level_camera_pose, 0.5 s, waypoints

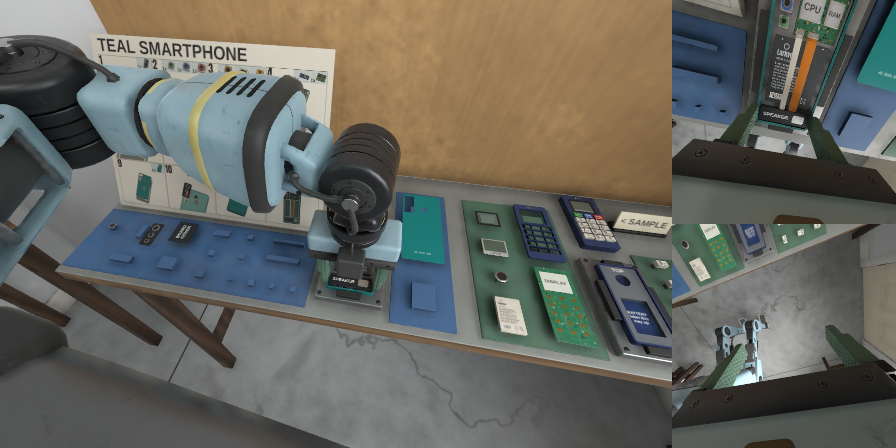R 433 131 -49, 0 100 0, 96 0 -28, 110. L 23 384 217, 0 100 2, 98 1 -17, 71. Base. Head 16 50. Camera 417, 0 77 64, 100 0 0
R608533238500600500596500472110 L506596304500600502598501483071 B500500500 E500500

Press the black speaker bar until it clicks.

L506595304500600502598501483070
